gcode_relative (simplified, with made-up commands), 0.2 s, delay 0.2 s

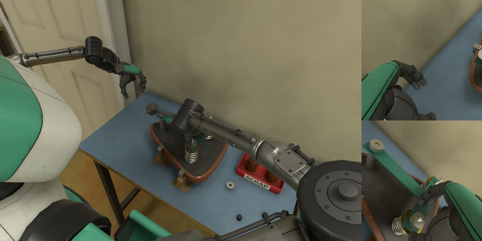R 470 -105 972, -1 -1 -100, 99 16 -1, 52, tips 15 17 124, 24 80 125, 5 90 123, -10 40 64, -21 39 59. L 543 193 997, 0 0 -100, -97 23 0, 50, tips 15 -14 124, 24 -79 126, 7 -79 125, -10 -40 66, -22 -39 60. Base. Camera 36 -315 1514, 63 37 -69, 53 -85 2

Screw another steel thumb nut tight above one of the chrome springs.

T1 G91 G1 X-0.4 Y0.5 Z-0.1 A-0.1 B0.0 C0.3 S41.0
T1 M100 (index) 0.1 -1.0 -0.2
T1 M100 (middle) 0.1 -1.8 0.0
T1 M100 (ring) 0.0 0.1 1.0
T1 M100 (little) -0.4 0.2 1.2
T2 G91 G1 X0.0 Y0.0 Z0.0 A0.0 B0.0 C0.0 S50.0
